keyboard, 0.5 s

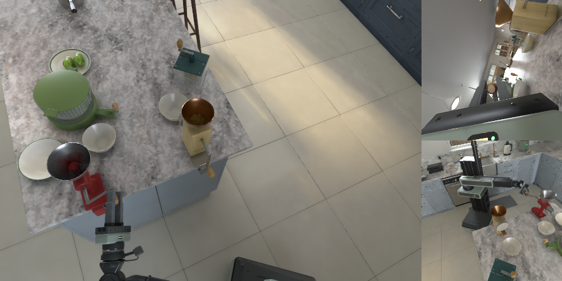R -223 904 260, -8 -18 98, 42 89 20, 25. Camera 1097, 8 88 46, 100 -9 0

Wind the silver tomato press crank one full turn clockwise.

> d4 f67 w2 k16 e1 j35 x3
